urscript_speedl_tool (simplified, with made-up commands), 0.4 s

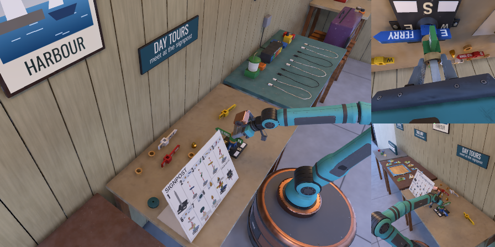R 293 1093 1049, -62 75 24, -36 0 -93, 34. Base. Camera 1203, 1 70 72, 100 -2 0

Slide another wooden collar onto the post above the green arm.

speedl(in_tool([0.000, 0.000, 0.000, 0.00, 0.00, 0.00]), a=5)
rq_move(115)
set_base([0.000, 0.000, 0.000])
